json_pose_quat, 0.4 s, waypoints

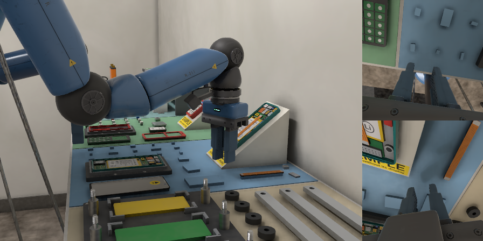R 510 -75 39, -1 0 -100, 50 -86 0, 24. L 186 162 39, 0 0 -100, 1 -100 0, 30. Base. Camera 224 -891 314, 22 95 -22, 97 -23 0
{"right": {"position": [0.510, -0.075, 0.039], "rotation": [0.002, 0.965, 0.261, -0.003], "gripper": 0.024}, "left": {"position": [0.186, 0.162, 0.039], "rotation": [0.002, 1.000, 0.006, 0.001], "gripper": 0.030}, "base": [0.000, 0.000, 0.000]}

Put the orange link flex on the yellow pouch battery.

{"right": {"position": [0.578, -0.109, 0.036], "rotation": [0.001, 1.000, 0.024, -0.003]}}
